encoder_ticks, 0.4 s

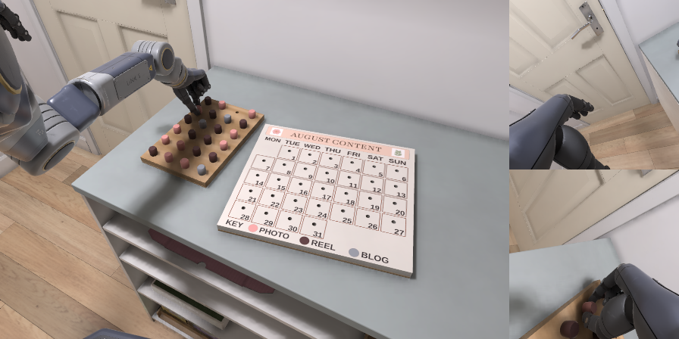R joints -36 47 59 51 -42 -41 -22, 662 -139 794, 6 -28 -96, 98 20 0, 6, tips 15 30 124, 16 59 126, 6 44 72, -10 40 63, -21 39 58. L joints 4 31 -2 108 2 -103 -1, 514 208 1006, 0 0 -100, -100 0 0, 96, tips 15 12 123, 21 -106 124, 4 -106 125, -13 -107 122, -28 -104 102. Torso joints 618. Base. Camera -80 -486 1353, 69 18 -70, 23 -97 -3
1642,2582,2720,2623,1565,1576,1799,6,15,30,124,16,59,126,6,44,72,-10,40,63,-21,39,58,2091,2406,2027,3280,2073,879,2040,96,15,12,123,21,-106,124,4,-106,125,-13,-107,122,-28,-104,102,618,0,0,2048

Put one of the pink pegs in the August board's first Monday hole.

1629,2591,2737,2646,1563,1561,1781,0,17,47,119,19,42,119,6,44,67,-10,40,59,-20,39,55,2091,2407,2027,3281,2073,877,2040,96,15,12,123,21,-106,124,4,-106,125,-13,-107,122,-28,-104,102,618,0,0,2048
